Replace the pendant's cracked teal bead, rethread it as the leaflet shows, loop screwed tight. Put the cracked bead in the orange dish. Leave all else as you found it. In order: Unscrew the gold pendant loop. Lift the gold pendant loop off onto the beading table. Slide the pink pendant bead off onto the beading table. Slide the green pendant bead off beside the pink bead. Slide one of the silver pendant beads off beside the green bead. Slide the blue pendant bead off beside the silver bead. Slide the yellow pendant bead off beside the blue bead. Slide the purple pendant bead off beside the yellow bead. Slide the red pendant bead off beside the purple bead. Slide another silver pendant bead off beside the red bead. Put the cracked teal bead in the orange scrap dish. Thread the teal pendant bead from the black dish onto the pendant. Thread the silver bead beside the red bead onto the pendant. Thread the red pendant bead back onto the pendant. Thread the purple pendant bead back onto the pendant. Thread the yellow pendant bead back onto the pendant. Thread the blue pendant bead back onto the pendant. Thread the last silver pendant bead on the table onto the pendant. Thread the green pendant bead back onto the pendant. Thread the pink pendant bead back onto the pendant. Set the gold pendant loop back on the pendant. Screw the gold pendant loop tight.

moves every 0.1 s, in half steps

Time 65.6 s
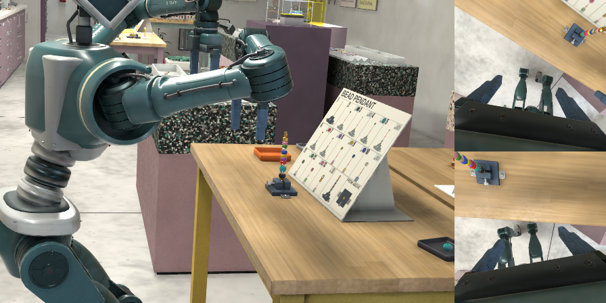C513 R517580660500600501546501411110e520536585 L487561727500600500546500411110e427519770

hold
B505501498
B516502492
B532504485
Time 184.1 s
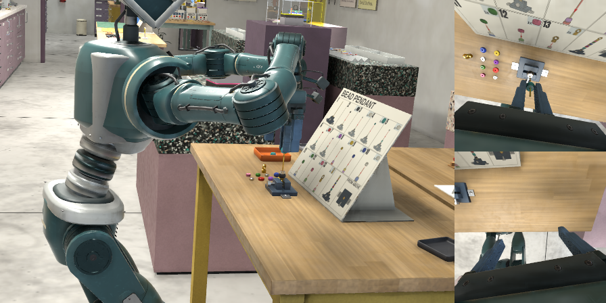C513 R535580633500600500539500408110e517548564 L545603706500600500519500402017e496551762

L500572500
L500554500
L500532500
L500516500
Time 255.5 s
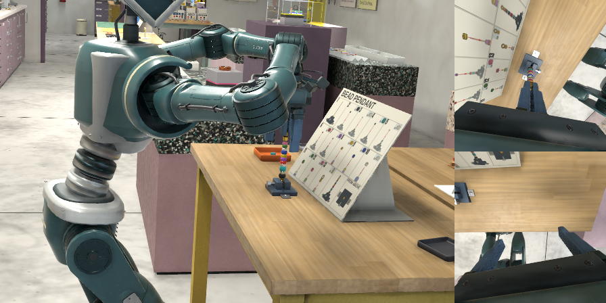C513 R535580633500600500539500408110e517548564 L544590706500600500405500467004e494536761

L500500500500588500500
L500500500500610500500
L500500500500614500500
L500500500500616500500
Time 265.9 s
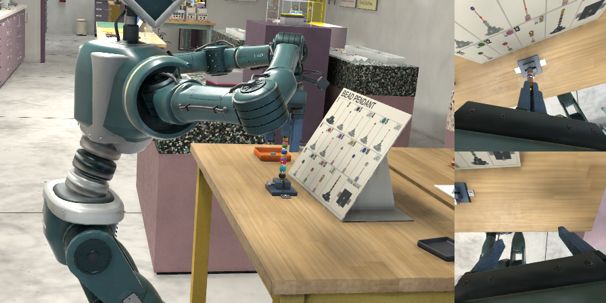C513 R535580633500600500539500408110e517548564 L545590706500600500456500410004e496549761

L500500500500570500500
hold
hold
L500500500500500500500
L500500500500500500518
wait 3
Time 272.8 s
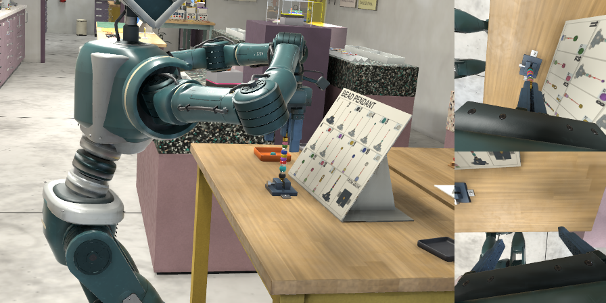C513 R535580633500600500539500408110e517548564 L544590706500600501599500512004e496546762

L500500498498614500500
L500500498500614500500
L500500498500614500500
L500500500498614500500
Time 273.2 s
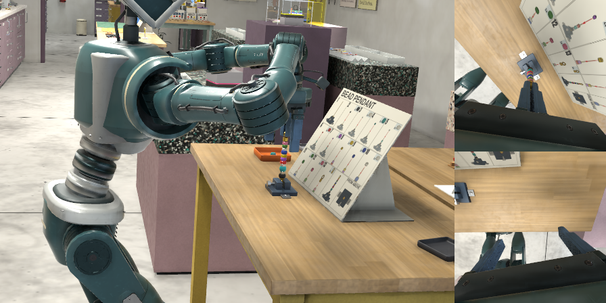C513 R535580633500600500539500408110e517548564 L545590706500600501583500444004e496547761

L500500500498614500500
L500500500500616500500
L500500500500614500500
L500500500500614500500
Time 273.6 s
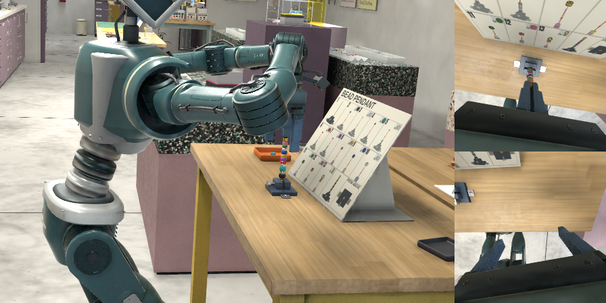C513 R535580633500600500539500408110e517548564 L545590706500600500505500400004e496549761

L500500500500614500500
L500500500500608500500
L500500500500570500500
L500500500500528500500
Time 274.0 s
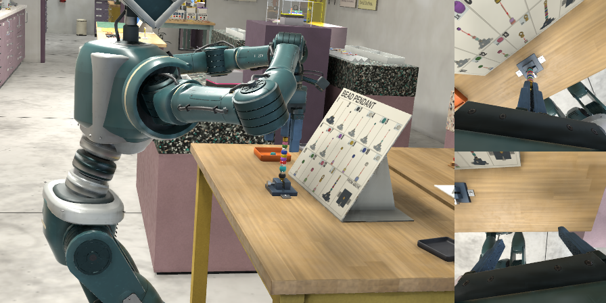C513 R535580633500600500539500408110e517548564 L545590706500600500440500420004e496549761

hold
hold
L500500500500500500518
hold
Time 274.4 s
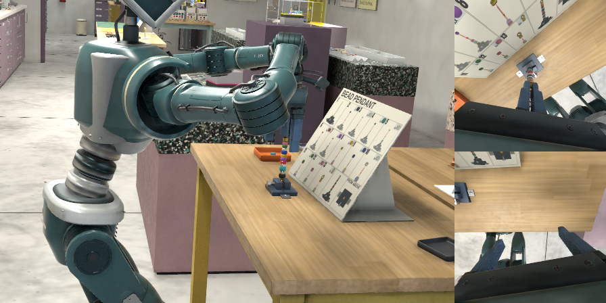C513 R535580633500600500539500408110e517548564 L545590706500600500438500422008e496549761

hold
hold
L500500500500492500500
L500500500500456500500
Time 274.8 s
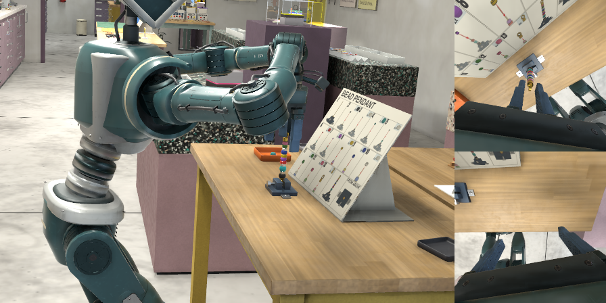C513 R535580633500600500539500408110e517548564 L545590706500600500439500420022e496549761

L500500500500416500500
L500500500500396500500
L500500500500392502500
L500500500500392502500
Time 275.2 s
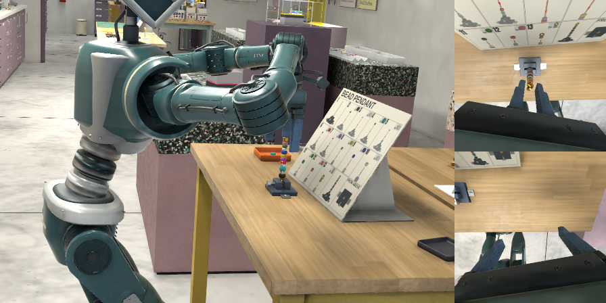C513 R535580633500600500539500408110e517548564 L545590706500600500502500400022e496549761

L500500500500390500500
L500500500500390500500
L500500500500390500500
L500500500500390500500
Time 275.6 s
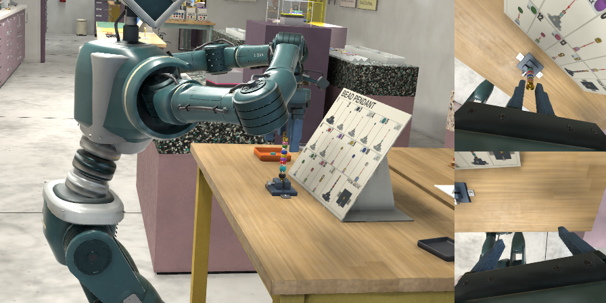C513 R535580633500600500539500408110e517548564 L545590706500600500573500431022e496548761

L500500500500392500500
L500498500500390500500
L500500500500390500500
L500500500500390500500
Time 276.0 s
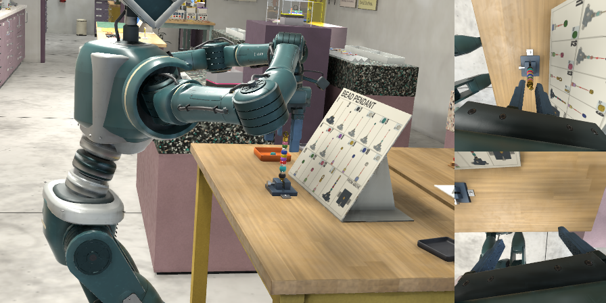C513 R535580633500600500539500408110e517548564 L545590706500600500600500502022e496547762

L500500500500392500500
L500500500500390500500
L500500500500398500500
L500500500500436500500
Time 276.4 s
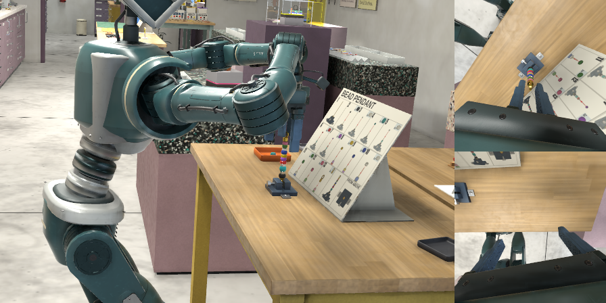C513 R535580633500600500539500408110e517548564 L545590706500600500570500571022e496545762

L500500500500474500500
hold
L500500502500500500478
hold
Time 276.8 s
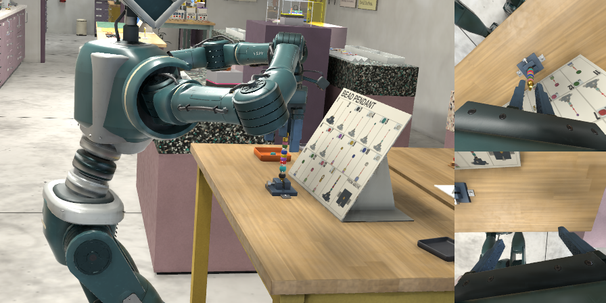C513 R535580633500600500539500408110e517548564 L545590706500600500562500579022e496545762

L500500500
hold
hold
L500500500
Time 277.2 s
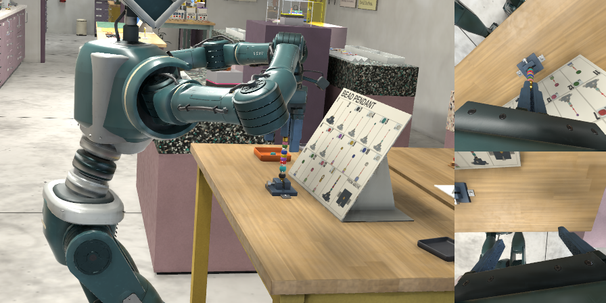C513 R535580633500600500539500408110e517548564 L544590706500600500562500579004e496545762

L500500500500506500500
L500500500500534500500
L500500500500564500500
L500500500500580500500
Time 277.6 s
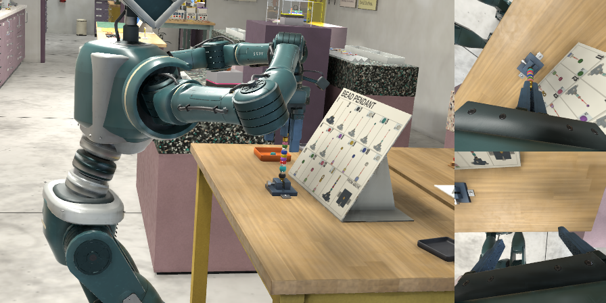C513 R535580633500600500539500408110e517548564 L544590706500600500583500556004e496546762

L500500500500582500500
L500500500500570500500
L500500500500558500500
L500500500500546500500
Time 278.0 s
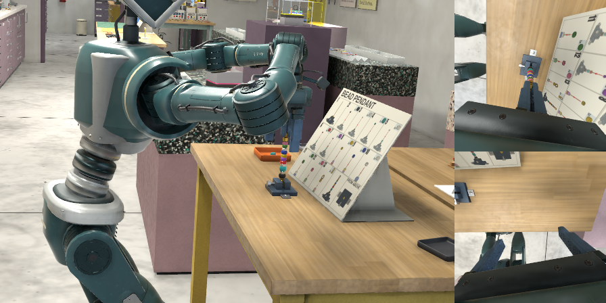C513 R535580633500600500539500408110e517548564 L544590706500600500599500512004e496547762

L500500500500536500500
L500500500500522500500
L500500500500512500500
hold
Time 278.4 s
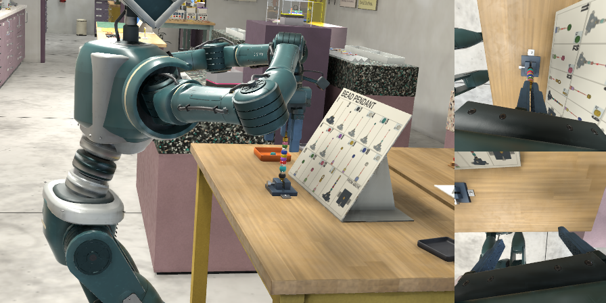C513 R535580633500600500539500408110e517548564 L544590706500600500600500501005e496547762

hold
L500500500500504500519
hold
hold
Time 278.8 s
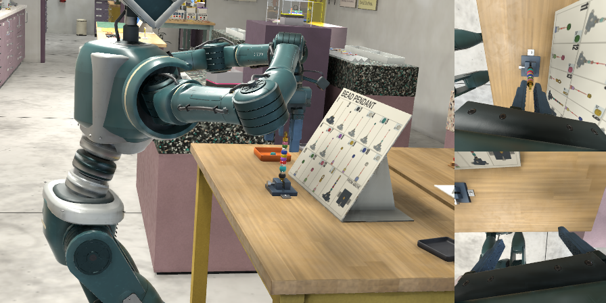C513 R535580633500600500539500408110e517548564 L544590706500600500600500500020e496547762

hold
L500496500500500500509
L500478500
L498456500500500500518
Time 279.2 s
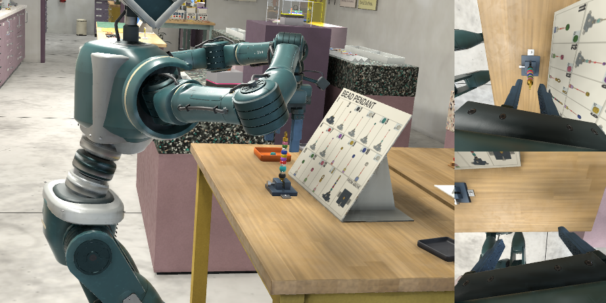C513 R535580633500600500539500408110e517548564 L544587706500600500600500500037e496546761

L490436500
L480424500500500500534e486442501
L456426502e472424515
L434436504500500500540e465436529
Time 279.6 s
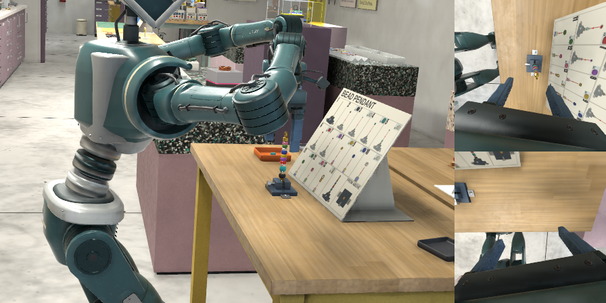C513 R535580633500600500539500408110e517548564 L538573706500600500600500499073e493535762

L416452506
L412466507500500502533e464468537
L425476504e469472530
L447486502
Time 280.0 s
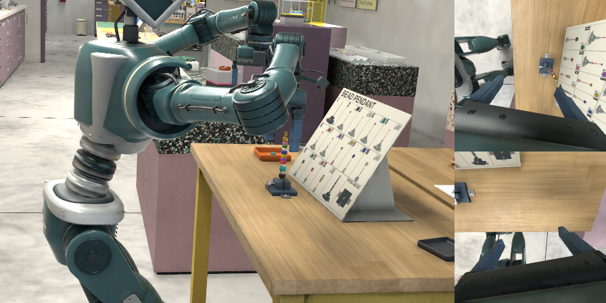C513 R535580633500600500539500408110e517548564 L522566707500600500600500499109e486527770

L472494501
hold
hold
hold
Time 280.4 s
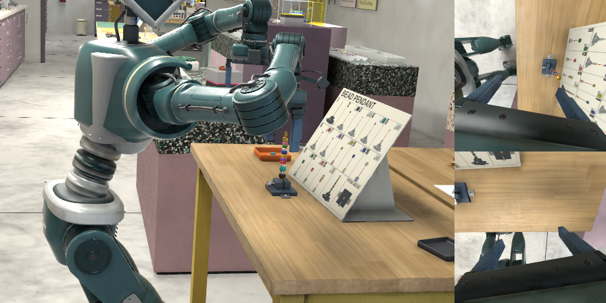C513 R535580633500600500539500408110e517548564 L519565707500600500600500499110e484527771

hold
hold
hold
hold
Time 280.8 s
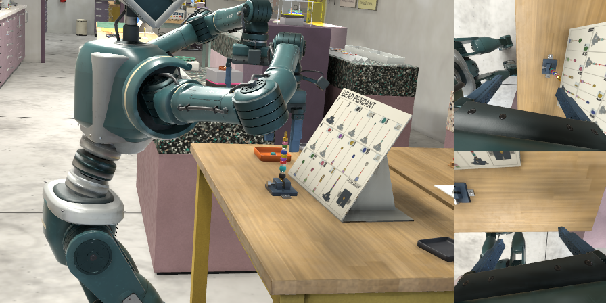C513 R535580633500600500539500408110e517548564 L519565707500600500600500499110e484527771

hold
hold
hold
hold
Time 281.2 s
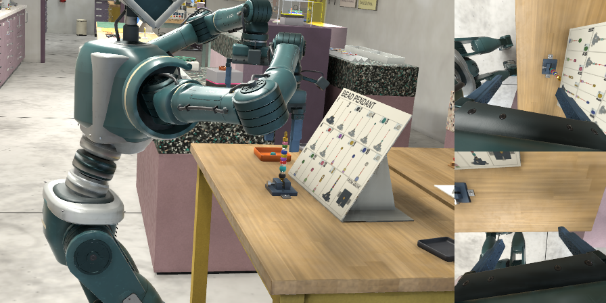C513 R535580633500600500539500408110e517548564 L519565707500600500600500499110e484527771

done
